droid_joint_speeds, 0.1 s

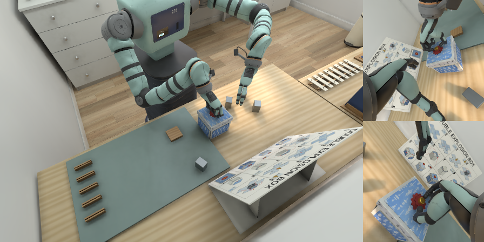R joints 42 16 -23 109 52 -129 86, 523 -105 111, 0 0 -100, 100 -7 0, 14, tips 14 20 90, 14 58 91, 5 37 56. L joints 75 43 -58 92 97 -70 19, 545 34 154, 0 0 -100, -50 87 0, 81, tips 13 30 90, 18 -108 91, 3 -108 93. Torso joints 239. Base. Camera 850 -494 740, -49 34 -80, 63 77 -7

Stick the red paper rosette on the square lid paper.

[0.00, 0.00, 0.00, 0.00, 0.00, 0.00, 0.00, 0.87, 0.000, 0.000, 0.000, 0.000, 0.000, 0.000, 0.000, 0.000, 0.000, 0.00, 0.00, 0.00, 0.00, 0.00, 0.00, 0.00, 0.00, 0.000, 0.000, 0.000, 0.000, 0.000, 0.000, 0.000, 0.000, 0.000, 0.000, 0.000, 0.000, 0.00]
